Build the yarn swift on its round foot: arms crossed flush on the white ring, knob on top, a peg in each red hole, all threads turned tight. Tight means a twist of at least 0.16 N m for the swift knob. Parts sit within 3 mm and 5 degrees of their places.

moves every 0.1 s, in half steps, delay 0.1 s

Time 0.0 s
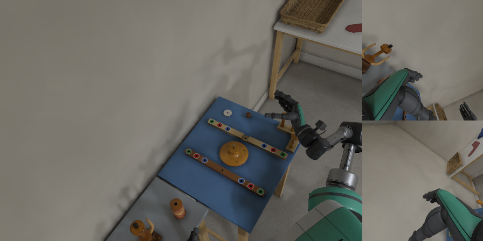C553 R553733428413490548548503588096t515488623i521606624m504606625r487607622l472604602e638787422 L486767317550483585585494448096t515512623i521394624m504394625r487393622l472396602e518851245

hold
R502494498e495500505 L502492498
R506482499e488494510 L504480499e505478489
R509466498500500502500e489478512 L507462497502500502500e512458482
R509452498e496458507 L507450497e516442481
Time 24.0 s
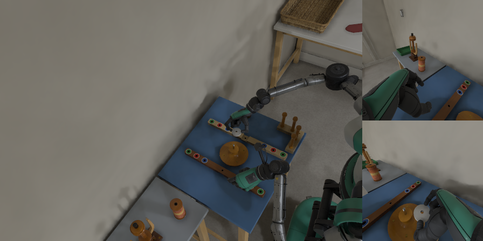C553 R522825456485583447404500528025t516519607i516574608m506545563r490542556l478542551e637773488 L515805392468581549584500555028t515483624i515423626m506457574r490460566l478461560e550805307

R478502432
R488514462
R497518485
R500510498
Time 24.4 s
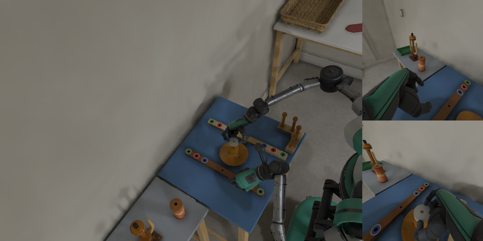C553 R518826444485583447404500527025t516519607i516574608m506545562r490542556l478542551e630773486 L515805392468581549584500555028t515483624i515423626m506457574r490460566l478461560e550805307

R500502500
hold
hold
hold
R498502500500500502500
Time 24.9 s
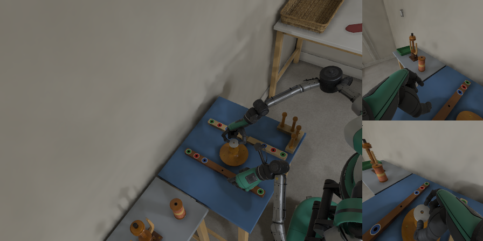C553 R518827444485583447404500527025t516519607i516574608m506545562r490542556l478542551e630774486 L515805392468581549584500555028t515483624i515423626m506457574r490460566l478461560e550805307

R498504500499498504500
R498508498
R500508498498498502500
R500510498
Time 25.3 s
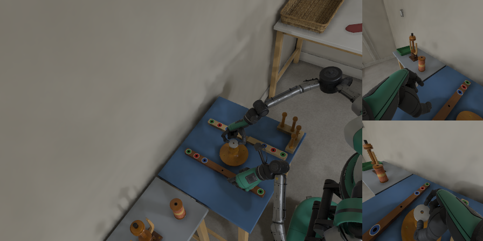C553 R518828443484583446404499526025t516519607i516574608m506545562r490542556l478542551e630774486 L515805392468581549584500555028t515483624i515423626m506457574r490460566l478461560e550805307

R500508500
hold
hold
hold
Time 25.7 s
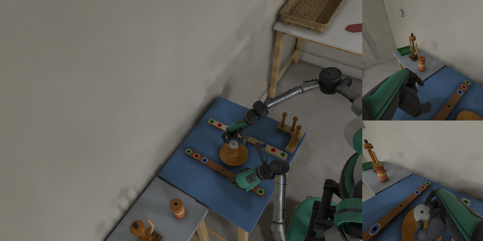C553 R518829443484582445403499526025t516519607i516574608m506545562r490542556l478542551e630775486 L515805392468581549584500555028t515483624i515423626m506457574r490460566l478461560e550805307

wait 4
R500506500
R500516500
R500530498
R500538500e495508497
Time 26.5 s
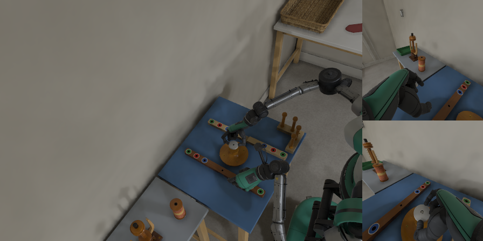C553 R518831443484582445403498526025t516519607i517574608m506545562r490542556l478542551e630776485 L515805392468581549584500555028t515483624i515423626m506457574r490460566l478461560e550805307

R500540498
R498526500
R500512500
hold
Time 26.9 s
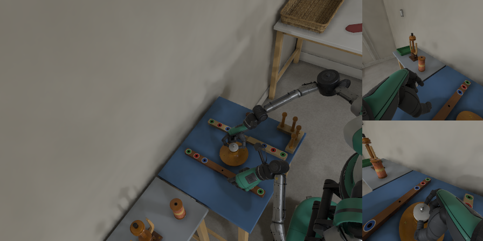C553 R518838443484582445403499526024t516520606i517573607m506545562r490542556l478542551e629778485 L514805392468581549584500555028t515483624i515423626m506457574r490460566l478461560e550805307

R500500498t501505499i501495499r500501499
Rt501503500i501497500m500500501r500501500
Rt500502500i500498500m500500502r500500501l501500501
Rt501503499i500497499r500500502
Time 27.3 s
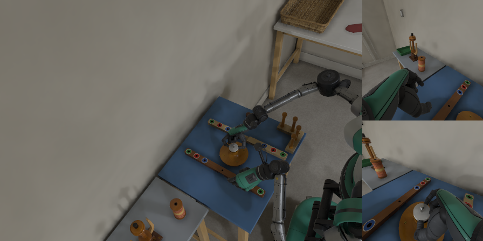C553 R518838443484582445403499526025t516520607i517573607m506545563r490543556l478542551e629778485 L515805392468581549584500555028t515483624i515423626m506457574r490460566l478461560e550805307

Ri500496499
R500502498t501502499i501497499m500499501l500499501
R500508498m500499501
R500510500t500503499i500496499
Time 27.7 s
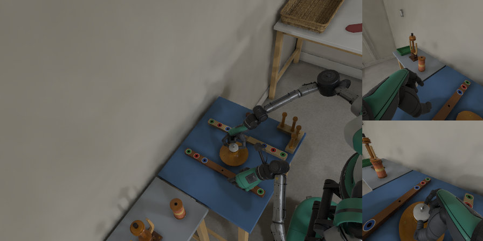C553 R518838443484582445403499526024t516520606i517574607m506544565r490542558l478541553e629778485 L515805392468581549584500555028t515483624i515423626m506457574r490460566l478461560e550805307

R498508498t500504499i500495499
Rm500501499r500500499l500501499
Rt500505499i501494499m500501498r500500498
Rt500506499
Rr500501499l500500499 L498500500
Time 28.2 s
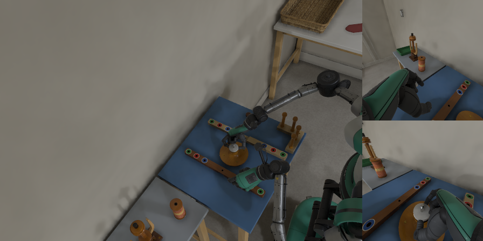C553 R518839443484582445403499526024t517520606i517573607m506545564r490542557l478542552e629779485 L515805392468581549584500555028t515483624i515423626m506457574r490460566l478461560e550805307

Rm500500499
Rt500504499i501495499
R500504500500504498500t500501500i500498500r500499500
R500504500499508496500t500499500i500501500m500500501r500499500l500500501
R498504500499508494500t499499500
R498504498499506496500t499498500i500502500
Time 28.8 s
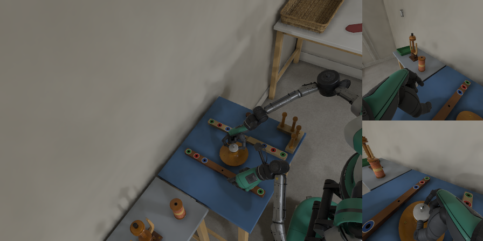C553 R518839443484582445404500529025t517519606i517574607m506545563r490542556l478541552e629778485 L515805392468581549584500555028t515483624i515423626m506457574r490460566l478461560e550805307

Rt499497501i499503500
R500498498500502498500t499494506i498507505m500500501r500500501l501500501
R500488500500504498500t499492506m500499505r500500503l501498503
R502472500502508500500i499504504m500498507r500499503l501499503
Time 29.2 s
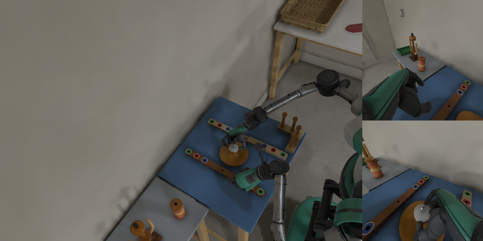C553 R518839443484582446405502531032t516515609i515579610m506545564r490542557l478541552e628778484 L515805392468581549584500555028t515483624i515423626m506457574r490460566l478461560e550805307

R509452506502516502500t500499501m500499507r500498507l501498504
R518442510502524500500t500501499m500500505l501498503
R531450517500532500500m500500504l501499503
R536466520500536500500r500500502
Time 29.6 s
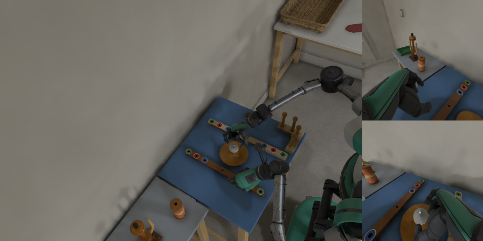C553 R520829445477583449410501543035t515512612i515581612m506544572r490540564l479539557e632774486 L514805392468581549584500555028t515483624i515423626m506457574r490460566l478461560e550805307

R535482520500532500500r500500502l500500501
R523486515500524500500l500500501
R512494509500514500500l500500501
hold
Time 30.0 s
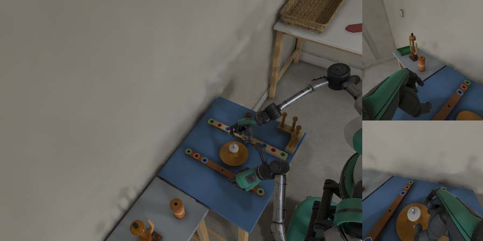C553 R525825448467582454420501560035t515512611i515581612m506543574r490540566l479539559e639774489 L515805392468581549584500555028t515483624i515423626m506457574r490460566l478461560e550805307

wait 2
Rt500500501i500501502
Rt501496506i500506507
Rt502488511i499515511
Rt497480511i500520509
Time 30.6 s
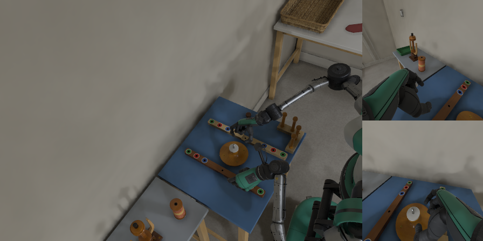C553 R526825448466582455421501561037t515511613i515584615m506543574r490540566l479539559e640774489 L515805392468581549584500555028t515483624i515423626m506457574r490460566l478461560e550805307

Rt499481506i501516504
Rt502487501
Rt501495499i501503500
hold
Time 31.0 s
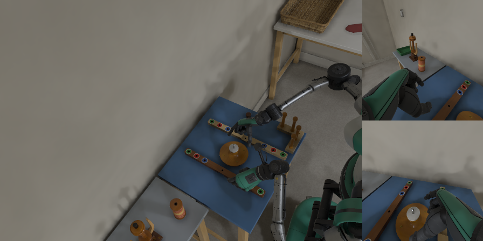C553 R526825448466582455421501561069t515490623i515605624m506543574r490540566l479539559e640774489 L515805392468581549584500555028t515483624i515423626m506457574r490460566l478461560e550805307

hold
Rt499499500
hold
hold
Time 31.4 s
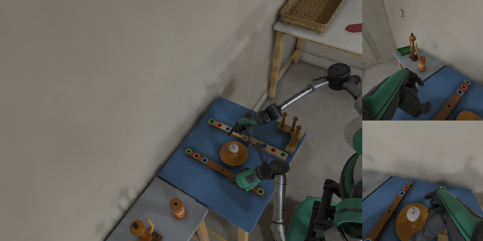C553 R526825448466582455421501561072t515488623i515606624m506543574r490540566l479539559e640774489 L515805392468581549584500555028t515483624i515423626m506457574r490460566l478461560e550805307

hold
Re503526497
Re509544496
Re510558492
